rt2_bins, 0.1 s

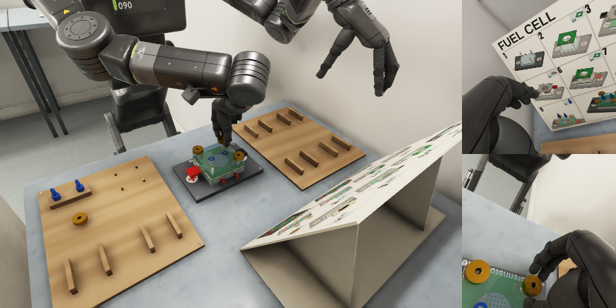R 448 38 64, 0 1 -100, -96 27 0, 26, tips 13 24 125, 23 66 125, 7 64 124, -10 43 57, -22 42 51. L 618 227 234, 0 -1 -100, -94 -33 0, 96, tips 15 12 123, 21 -106 124, 4 -106 125, -13 -107 122, -28 -105 102. Base. Camera 889 -249 446, -63 45 -64, 56 83 3

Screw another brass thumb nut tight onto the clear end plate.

0 128 127 128 128 128 128 184 128 128 128 128 128 128 128 128 128 128 126 129 128 129 130 128 127 128 128 128 128 0 128 128 128 128 128 128 128 128 128 128 128 128 128 128 128 128 128 128
